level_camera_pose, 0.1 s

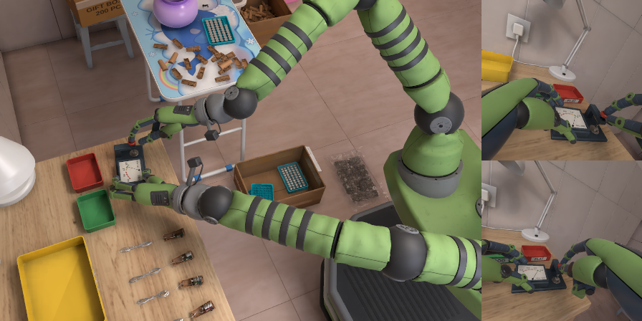R -142 996 691, -40 90 -16, -89 -34 29, 0, tips 23 83 133, 22 106 144, 5 30 67. L -174 1023 627, -34 61 71, 93 11 35, 60, tips 22 -28 147, 23 -102 144, 6 -104 144. Camera 1042, 5 83 55, 100 -6 0
R464749423460590484411466529000t500500500i500500500m500500500 L457756407466561571593511535060t500500500i500500500m500500500

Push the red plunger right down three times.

R464746426461591484410467529000t500500501i499497501m500500501 L457756407466561571593511535046t500496501m500505500
